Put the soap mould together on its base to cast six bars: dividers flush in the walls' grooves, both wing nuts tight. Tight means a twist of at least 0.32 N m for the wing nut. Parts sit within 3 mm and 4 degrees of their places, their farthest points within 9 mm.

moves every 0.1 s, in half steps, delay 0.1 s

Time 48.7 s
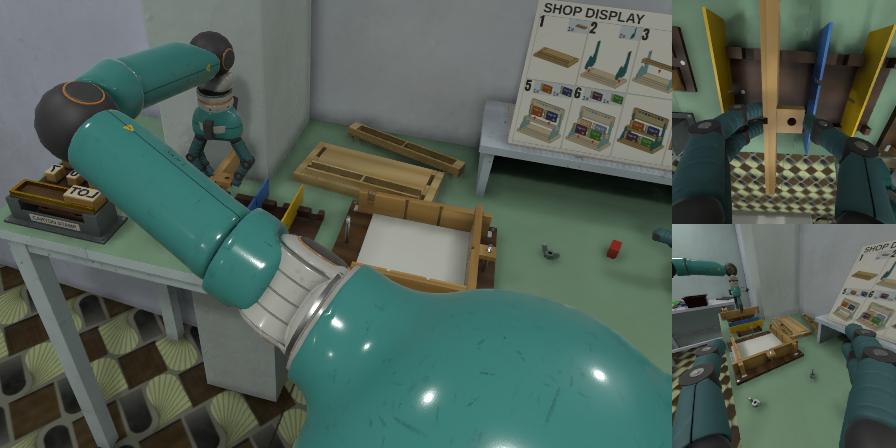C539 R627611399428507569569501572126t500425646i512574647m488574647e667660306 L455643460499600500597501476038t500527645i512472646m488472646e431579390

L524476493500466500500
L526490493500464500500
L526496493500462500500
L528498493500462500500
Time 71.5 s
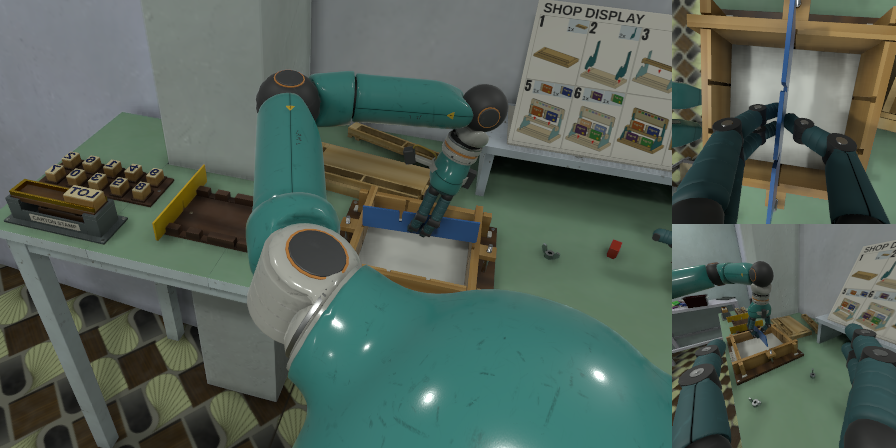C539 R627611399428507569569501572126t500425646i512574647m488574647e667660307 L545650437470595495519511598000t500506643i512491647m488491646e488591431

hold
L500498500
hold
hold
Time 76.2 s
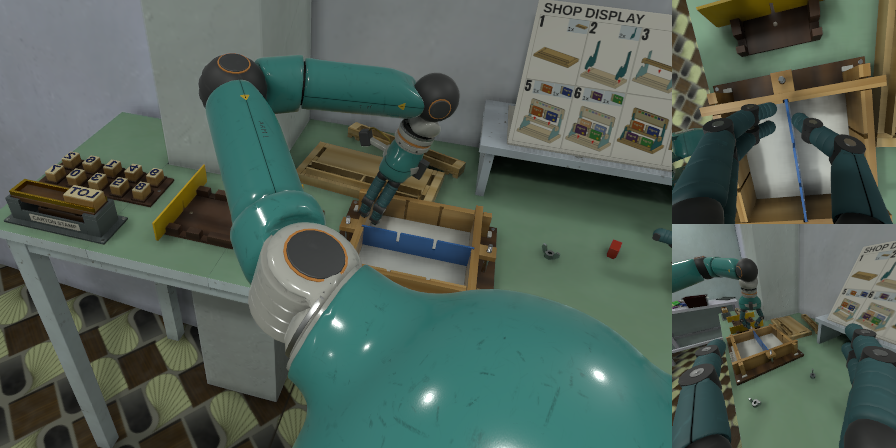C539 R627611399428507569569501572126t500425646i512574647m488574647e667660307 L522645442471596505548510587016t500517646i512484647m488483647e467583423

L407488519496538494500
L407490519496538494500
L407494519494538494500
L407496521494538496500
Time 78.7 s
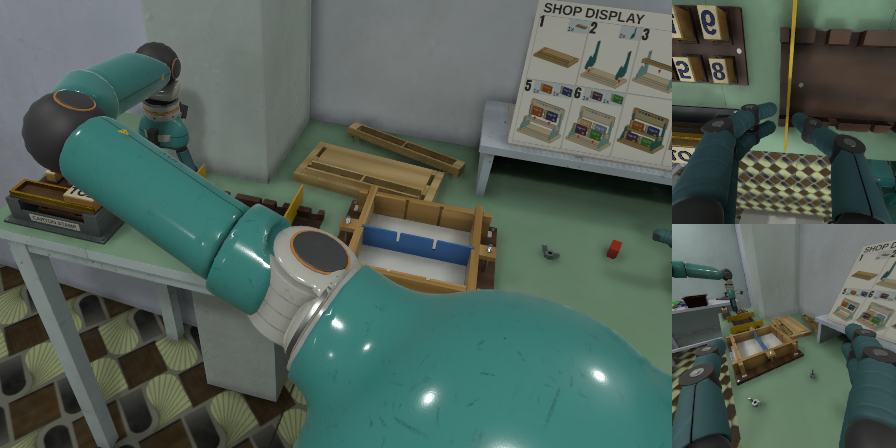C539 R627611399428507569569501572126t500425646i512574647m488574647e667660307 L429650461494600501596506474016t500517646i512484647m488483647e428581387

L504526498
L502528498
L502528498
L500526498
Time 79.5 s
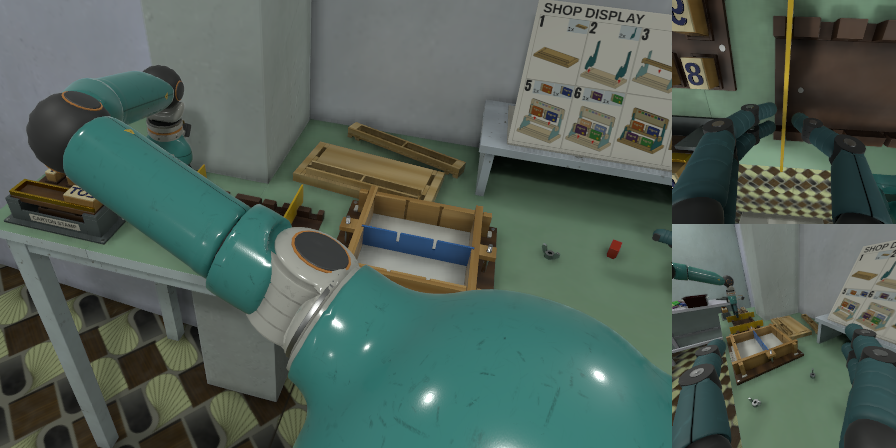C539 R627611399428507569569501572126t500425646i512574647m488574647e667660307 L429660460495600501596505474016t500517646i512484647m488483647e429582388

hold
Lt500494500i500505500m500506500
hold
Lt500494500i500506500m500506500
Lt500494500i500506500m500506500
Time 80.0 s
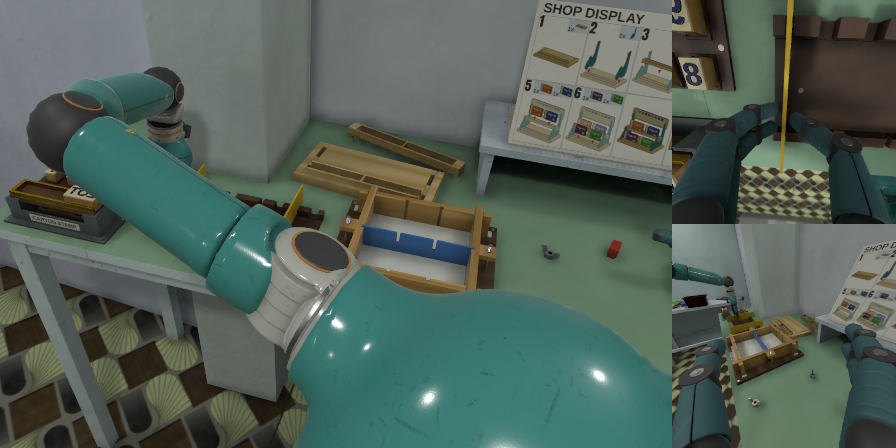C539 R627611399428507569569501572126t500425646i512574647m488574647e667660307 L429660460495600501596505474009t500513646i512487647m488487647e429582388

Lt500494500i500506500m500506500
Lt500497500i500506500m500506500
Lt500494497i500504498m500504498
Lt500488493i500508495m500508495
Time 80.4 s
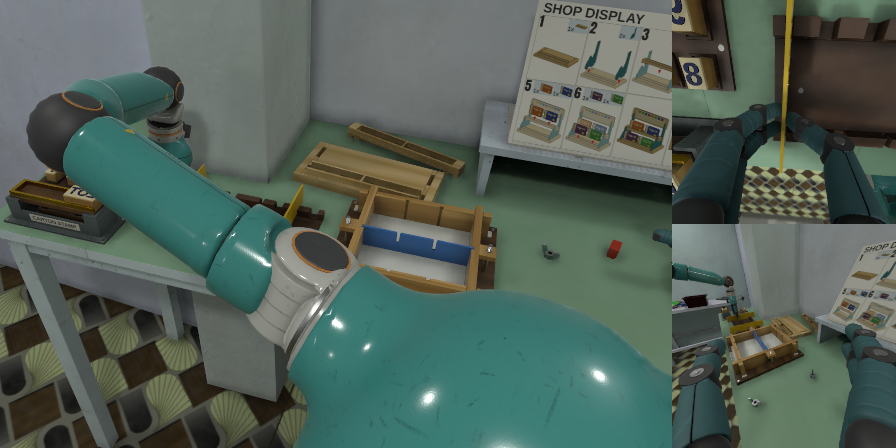C539 R627611399428507569569501572126t500425646i512574647m488574647e667660307 L429660460495600501596505474001t500509647i512491648m488491648e429582388

Lt500483491i500511494m500511494
hold
Li500512495m500512495
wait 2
L500488500
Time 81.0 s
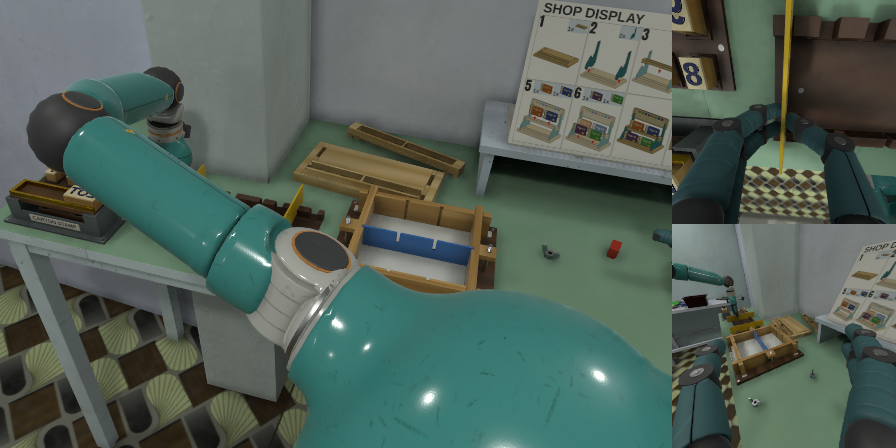C539 R627611399428507569569501572126t500425646i512574647m488574647e667660307 L429660460495600501596505474000t500508645i512492647m488492647e429582388

L500474500
L500460500
L500450500
L502434500
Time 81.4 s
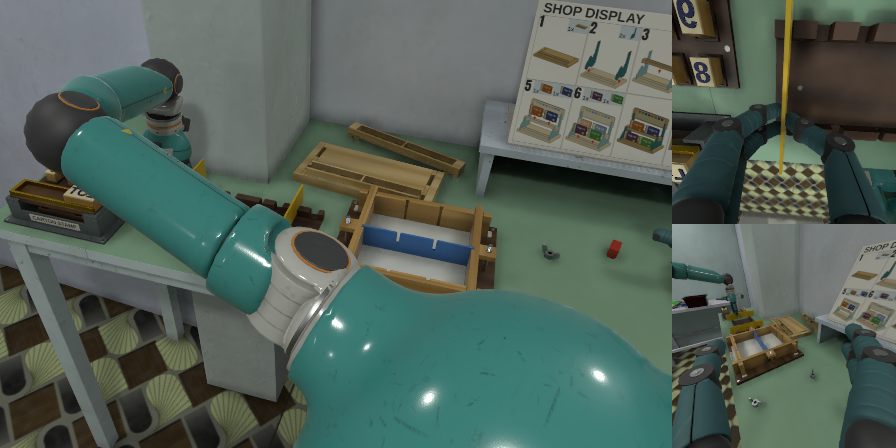C539 R627611399428507569569501572126t500425646i512574647m488574647e667660307 L429655460495600501596505474000t500508645i512492647m488492647e428582387

L506428498
L522440495
L544460490
L571480481
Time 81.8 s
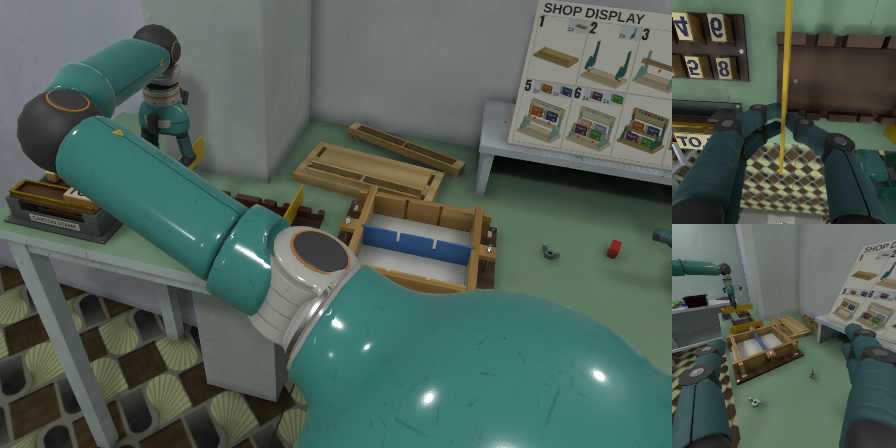C539 R627611399428507569569501572126t500425646i512574647m488574647e667660307 L431643460495600501596505474000t500508645i512492647m488492647e428580385

L589492475
L601498472
L607500472
L611502470
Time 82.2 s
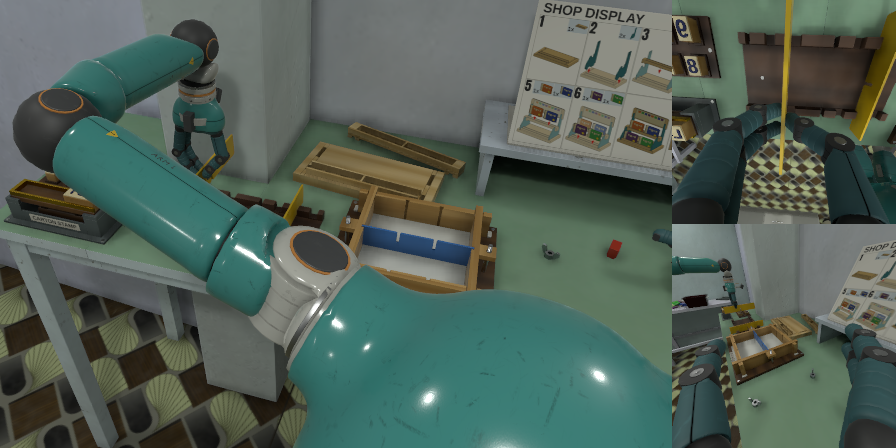C539 R627611399428507569569501572126t500425646i512574647m488574647e667660307 L449639455495600501596506474000t500508645i512492647m488492647e428579384

L609500470
L609500470500498498500
L609500472
L609500472
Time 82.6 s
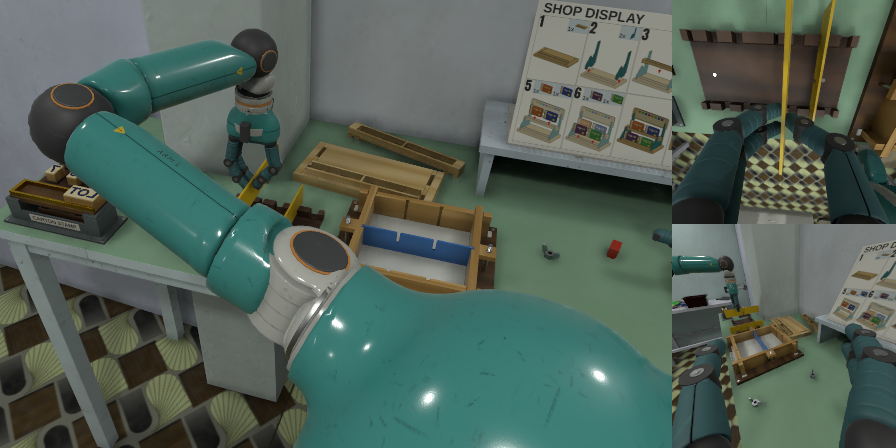C539 R627611399428507569569501572126t500425646i512574647m488574647e667660307 L470639449494600501596506474000t500508645i512492647m488492647e430580389

L609498470e536500551
L609498470
L609498470
L607502470
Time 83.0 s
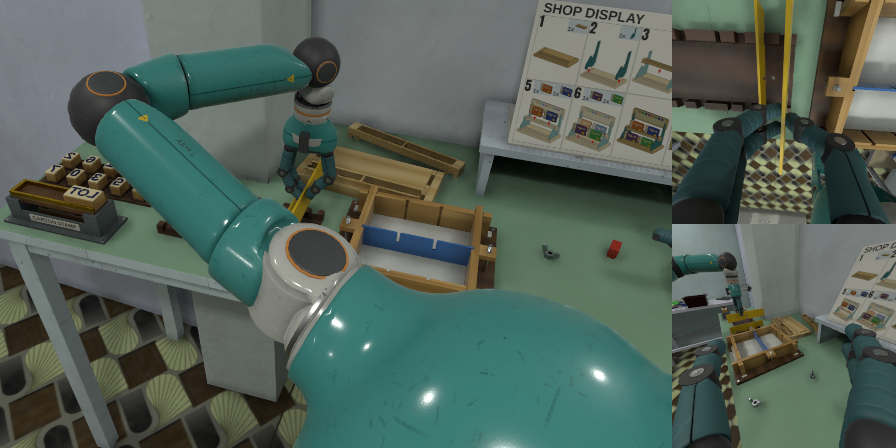C539 R627611399428507569569501572126t500425646i512574647m488574647e667660307 L497638443495600502597506475000t500508645i512492647m488492647e438580401

L609498470e566498560
L607498470e572494557
L601500472
L583504477
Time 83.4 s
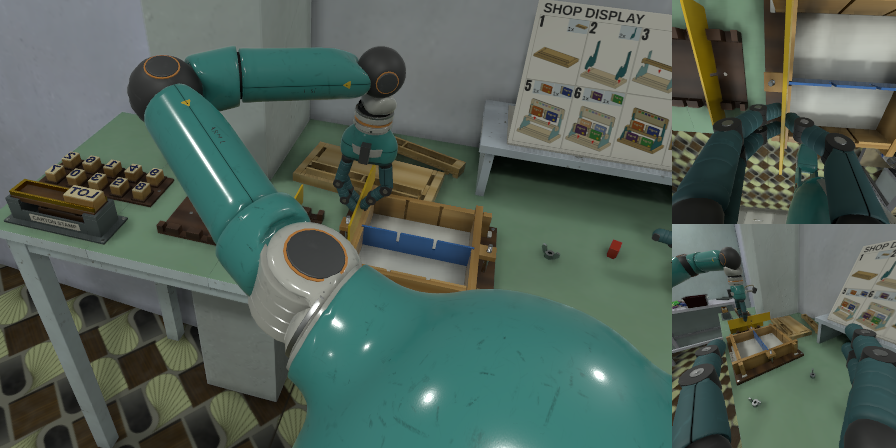C539 R627611399428507569569501572126t500425646i512574647m488574647e667660307 L520638436495600501597506475000t500508645i512492647m488492647e452580414

L563508484
L536518491
L518524495
L506516498498500498500
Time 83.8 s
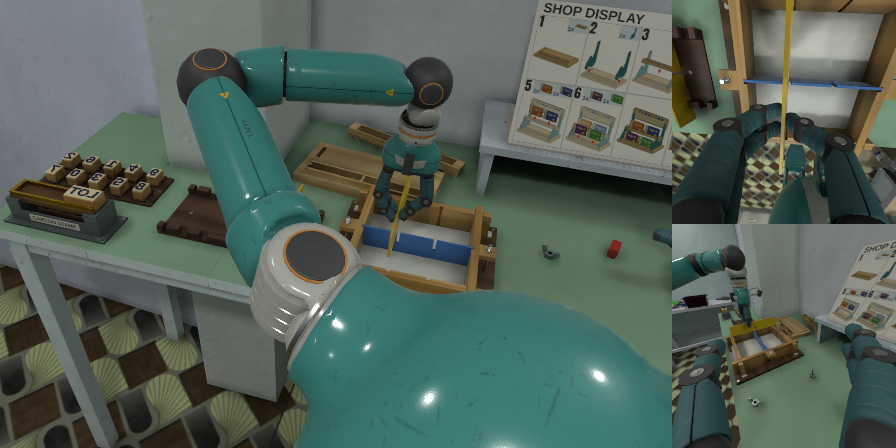C539 R627611399428507569569501572126t500425646i512574647m488574647e667660307 L534640432495600501597506475000t500508645i512492647m488492647e464581421

L500506500
hold
hold
L500506500502500502500
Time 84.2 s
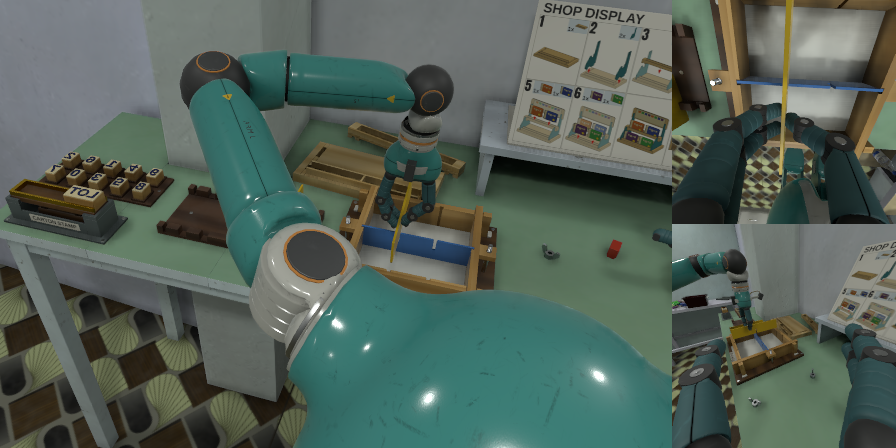C539 R627611399428507569569501572126t500425646i512574647m488574647e667660307 L535643432495600501597505475000t500508645i512492647m488492647e464582422

L498512500504500504500
L498514498504500504500
L498512498
L500512500500500502500
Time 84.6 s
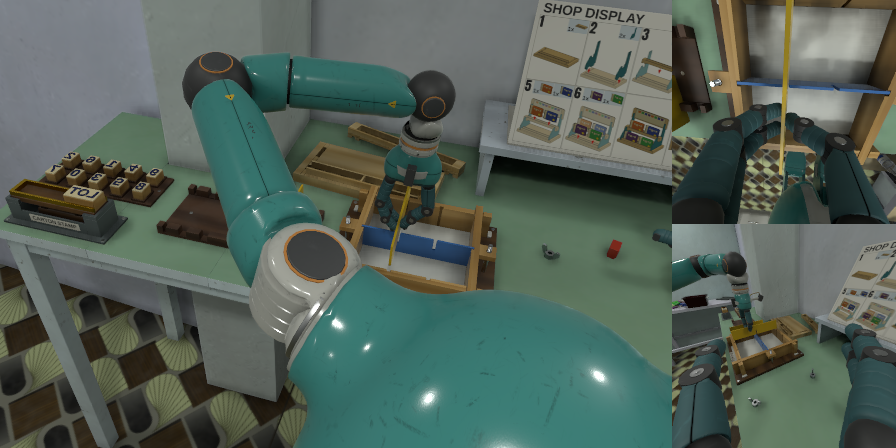C539 R627611399428507569569501572126t500425646i512574647m488574647e667660307 L535645432493600503597507475000t500508645i512492647m488492647e465582422

L500514500
L500516500
L500518500
L500522500
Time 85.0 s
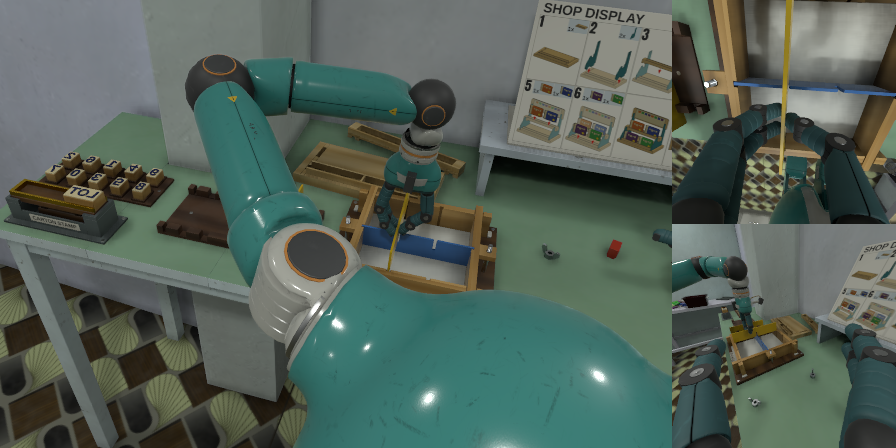C539 R627611399428507569569501572126t500425646i512574647m488574647e667660307 L535648432492600503596508475000t500508645i512492647m488492647e465584423

L500526500
L500526500
L500522500
L500522500e504504502
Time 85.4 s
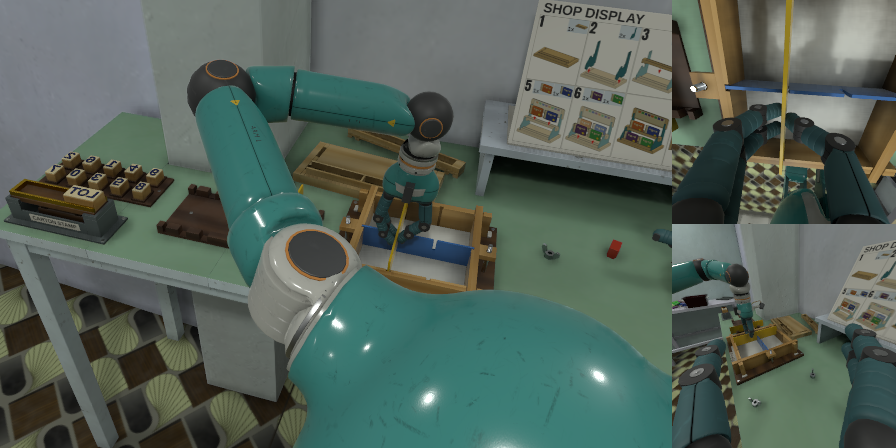C539 R627611399428507569569501572126t500425646i512574647m488574647e667660307 L535652432492600503596508475000t500508645i512492647m488492647e465586423

L500524500e504504502
L500520500e504506502
L498514500e498502500
L500506500e500502500
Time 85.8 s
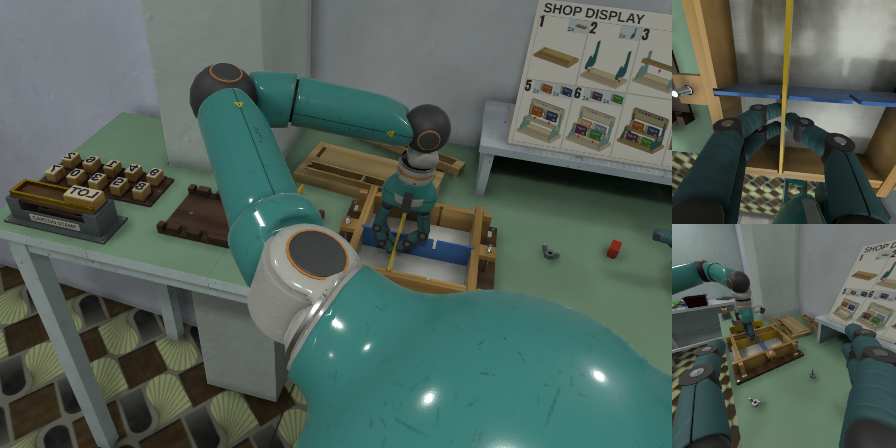C539 R627611399428507569569501572126t500425646i512574647m488574647e667660307 L535658432492600502596508475000t500508645i512492647m488492647e466587424

hold
hold
L498504500500500500500
Lt500489495i500510496m500509496
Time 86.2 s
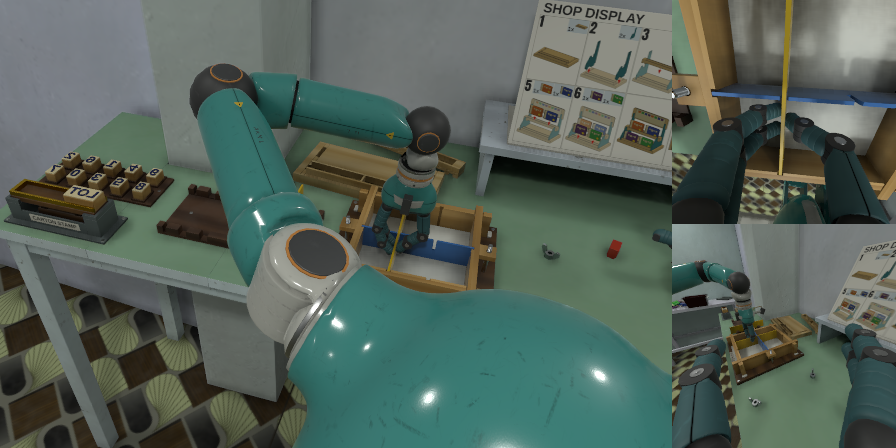C539 R627611399428507569569501572126t500425646i512574647m488574647e667660306 L535658432492600503596508475000t500508645i512492647m488492647e466587424

Lt500496499i500503499m500503499
Lt500501500i500499500m500499500
Lt500502500i500498500m500498500
Lt500503500i500497500m500497500
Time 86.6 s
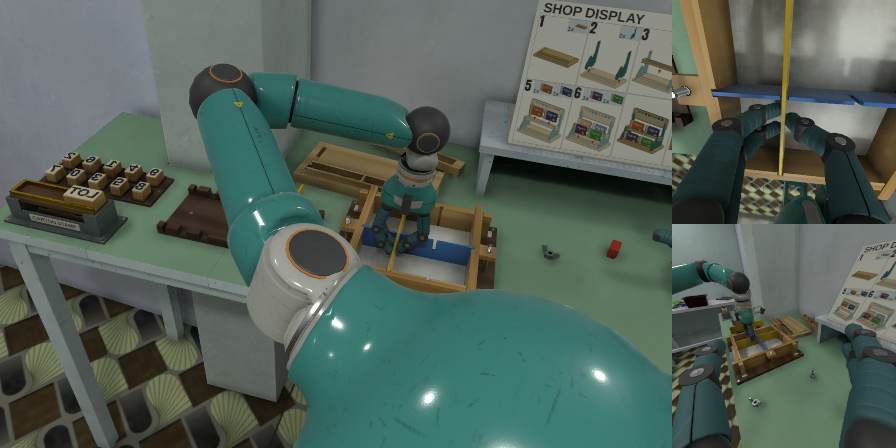C539 R627611399428507569569501572126t500425646i512574647m488574647e667660306 L535658432492600503596508475001t500509646i512491647m488491647e466587424

L500504500t500504500i500496500m500496500
Lt500508500i500494500m500494500
Lt500506500
hold
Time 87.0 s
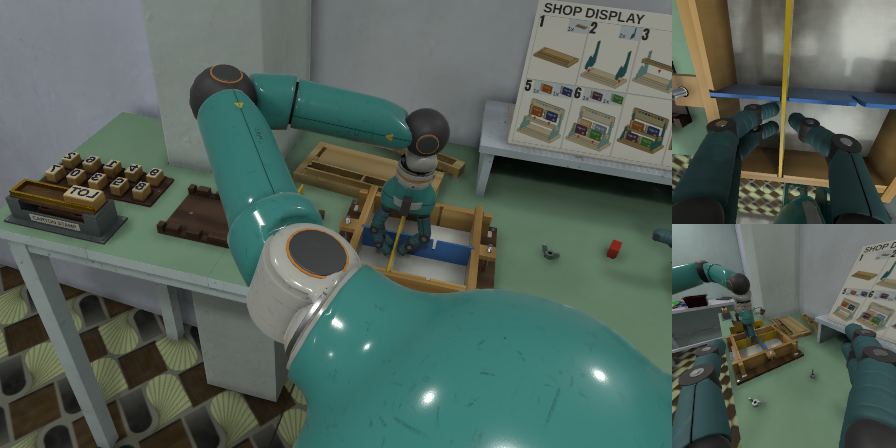C539 R627611399428507569569501572126t500425646i512574647m488574647e667660307 L535659432492600503596508475012t500515646i512486647m488486647e466587424

hold
hold
hold
hold
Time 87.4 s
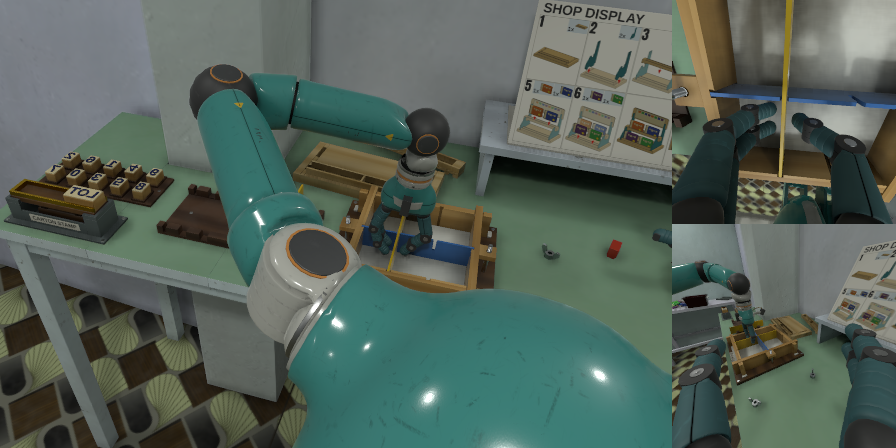C539 R627611399428507569569501572126t500425646i512574647m488574647e667660307 L535659432492600503596508475016t500517646i512484647m488484647e466587424

hold
hold
L500486500
L500472500
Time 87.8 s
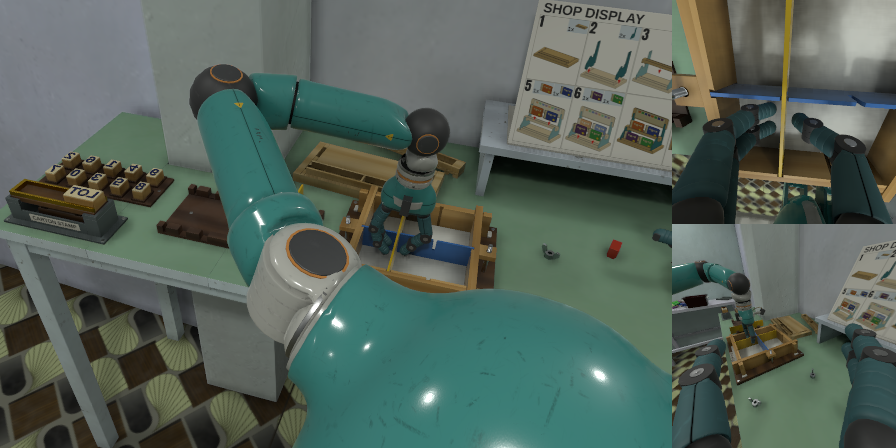C539 R627611399428507569569501572126t500425646i512574647m488574647e667660306 L535659432492600503596508475016t500517646i512484647m488484647e466587424

L494458502
L484450505
L462452511
L439460518
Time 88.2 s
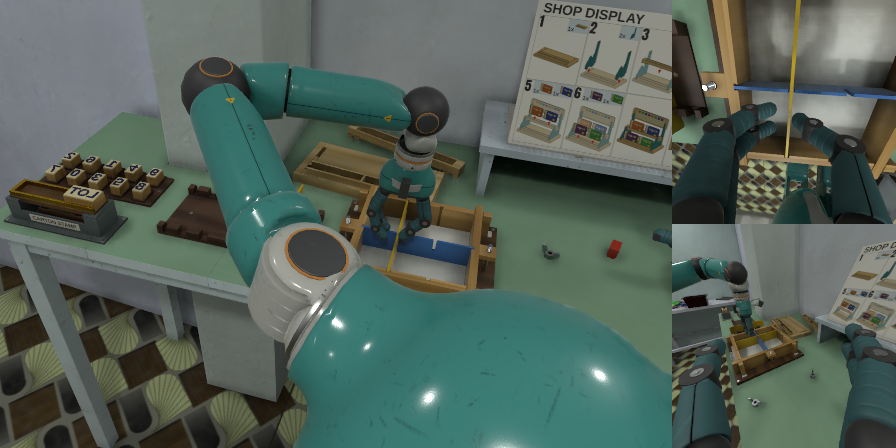C539 R627611399428507569569501572126t500425646i512574647m488574647e667660306 L532649433493600503596508475016t500517646i512484647m488484647e464584422

L417468523
L405474527498500500500
L399484528
L397496528
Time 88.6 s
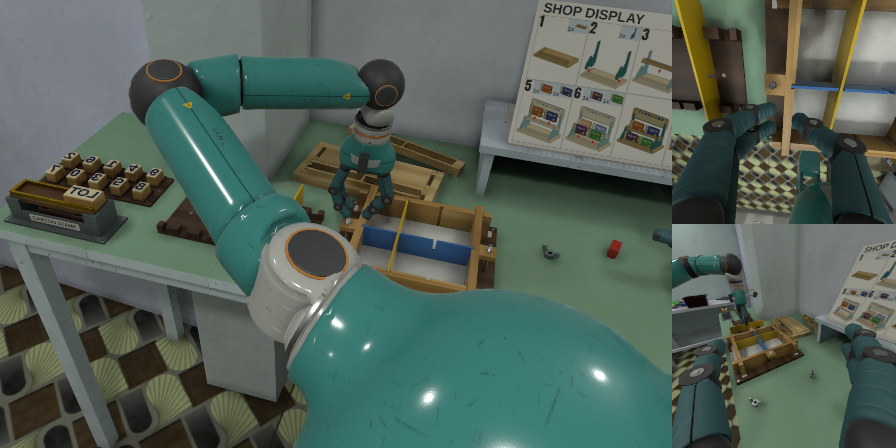C539 R627611399428507569569501572126t500425646i512574647m488574647e667660306 L514642438493600502597507475016t500517646i512484647m488484647e450582413

L397508528500500500500
L401518526
L413526523498500500500
L429528519
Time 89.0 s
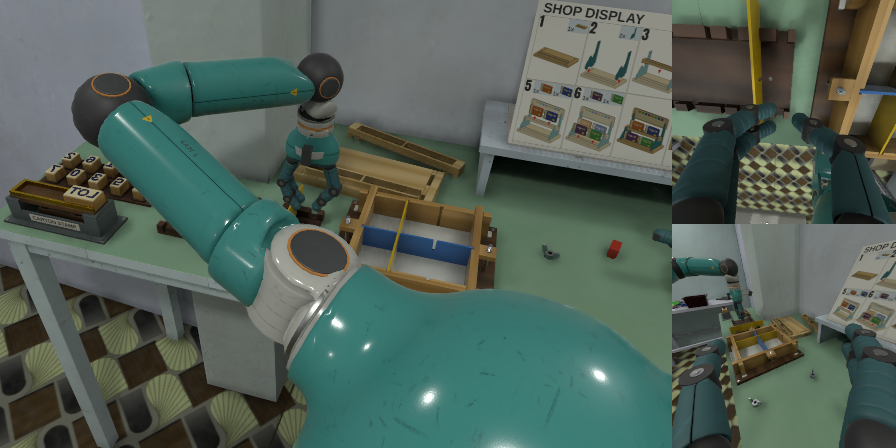C539 R627611399428507569569501572126t500425646i512574647m488574647e667660306 L492645443494600502597507475016t500517646i512484647m488484647e437581400

L449524514500500500500
L466516511
L484508505
L496502502
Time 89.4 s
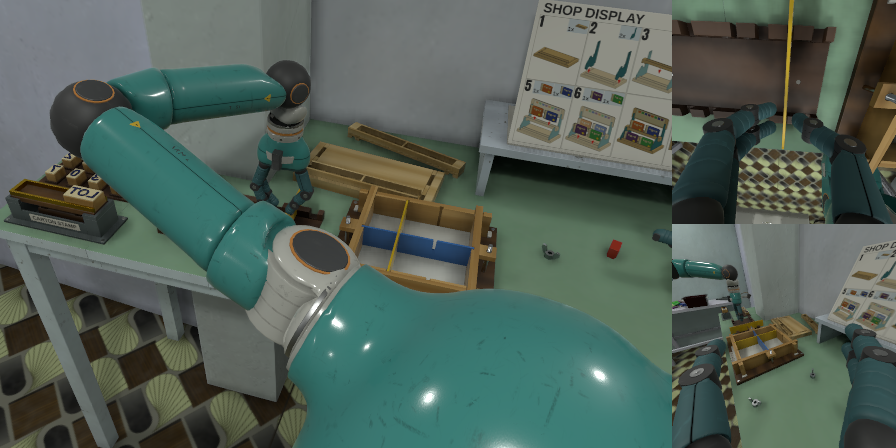C539 R627611399428507569569501572126t500425646i512574647m488574647e667660306 L482649446494600501597506475016t500517646i512484647m488484647e433581394

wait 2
L502510498
L502520498
L502530498
L502532498500500498500
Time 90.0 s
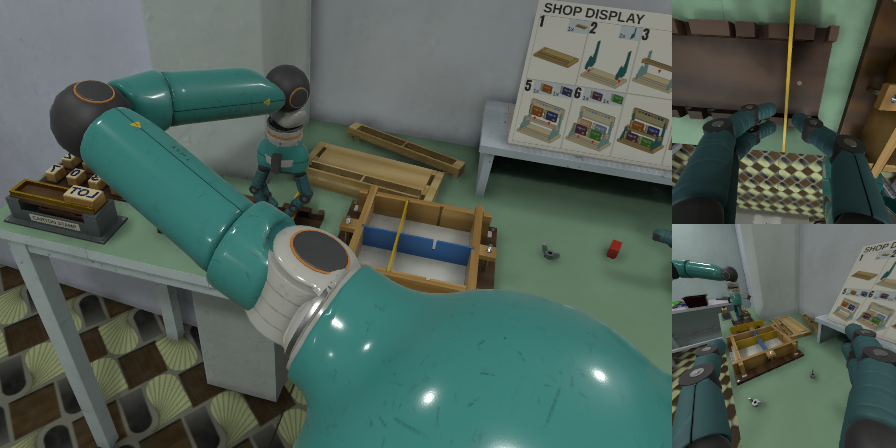C539 R627611399428507569569501572126t500425646i512574647m488574647e667660306 L482651446494600501597506475016t500517646i512484647m488484647e433581394

L502530498
L500528498
L500522500
L500516500
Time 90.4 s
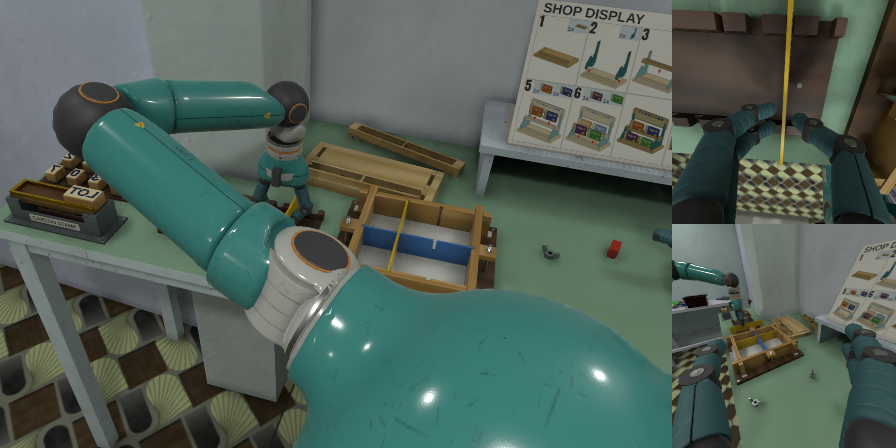C539 R627611399428507569569501572126t500425646i512574647m488574647e667660306 L483657446495600501597506475016t500517646i512484647m488484647e433582395

L500508500
hold
hold
Lt500494500i500506500m500505500
hold
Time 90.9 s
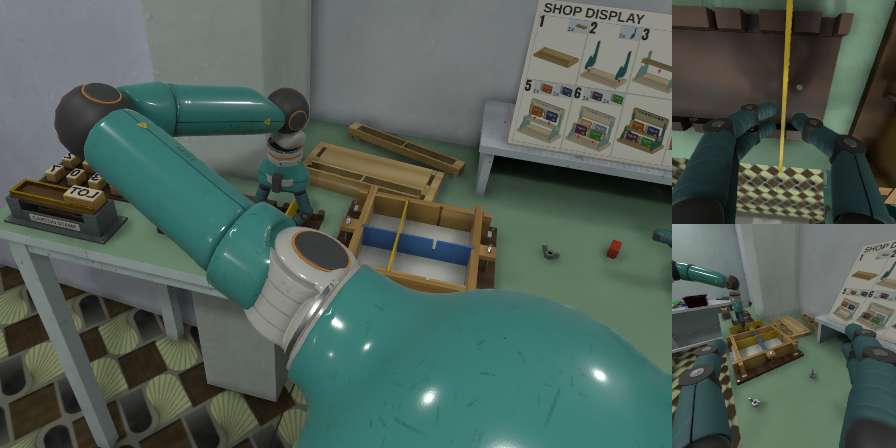C539 R627611399428507569569501572126t500425646i512574647m488574647e667660306 L483660446495600501597505475016t500517646i512484647m488484647e433583396

Lt500494500i500506500m500506500
Lt500494500i500506500m500506500
Lt500494500i500506500m500506500
Lt500495500i500506500m500506500
